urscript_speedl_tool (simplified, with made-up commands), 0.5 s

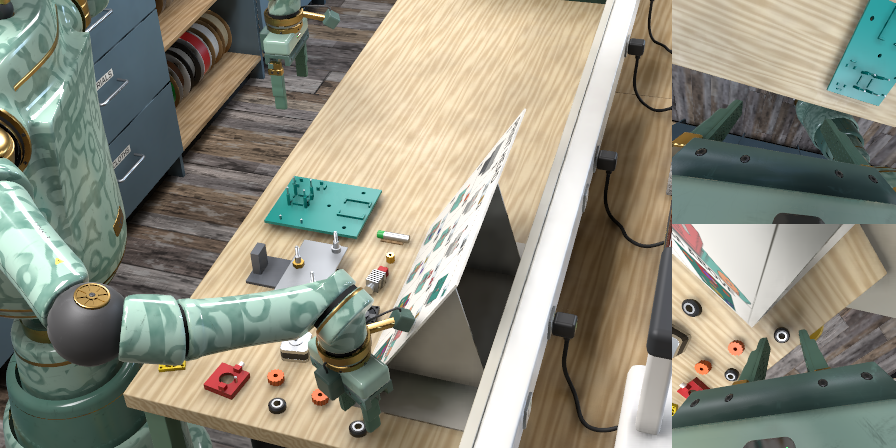R -32 1009 887, 9 99 8, 64 0 -77, 41. L -139 904 1590, 1 100 0, -29 0 -96, 110. Base. Camera 1055, -4 61 79, 100 6 0

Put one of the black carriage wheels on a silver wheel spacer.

right: speedl(in_tool([-0.012, -0.008, 0.060, 0.00, 0.00, 0.00]), a=5)
right: rq_move(159)
left: speedl(in_tool([0.000, 0.000, 0.000, 0.00, 0.00, 0.00]), a=5)
left: rq_move(0)
set_base([0.000, 0.000, 0.000])
